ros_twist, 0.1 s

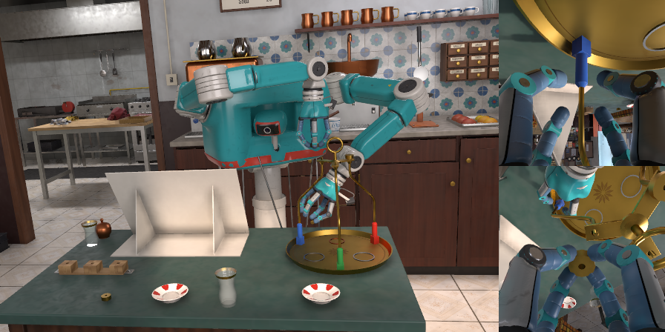R 365 0 331, 0 -1 -100, 90 -44 0, 18, tips 0 -16 123, 17 0 122, 0 15 123, -15 0 122. L 311 5 98, -14 -61 -78, 81 38 -44, 42, tips 0 28 123, 28 0 123, 0 -28 123, -28 0 123. Base. Camera 1558 -651 575, -91 34 -22, 36 93 -7

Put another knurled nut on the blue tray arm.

right_twist: {linear: {x: 0.040, y: 0.038, z: -0.032}, angular: {x: 0.00, y: 0.00, z: 0.00}}
right_gripper: {position: 0.003}
right_thumb: {thumb_x: 0.000, thumb_y: 0.000, thumb_z: 0.000}
right_index: {index_x: 0.000, index_y: 0.000, index_z: 0.000}
right_middle: {middle_x: 0.000, middle_y: 0.000, middle_z: 0.000}
right_ring: {ring_x: 0.000, ring_y: 0.000, ring_z: 0.000}
left_twist: {linear: {x: 0.000, y: 0.000, z: 0.000}, angular: {x: 0.00, y: 0.00, z: 0.00}}
left_gripper: {position: 0.042}
left_thumb: {thumb_x: 0.000, thumb_y: 0.000, thumb_z: 0.000}
left_index: {index_x: 0.000, index_y: 0.000, index_z: 0.000}
left_middle: {middle_x: 0.000, middle_y: 0.000, middle_z: 0.000}
left_ring: {ring_x: 0.000, ring_y: 0.000, ring_z: 0.000}
cmd_vel: {linear: {x: 0.000, y: 0.000}, angular: {z: 0.00}}
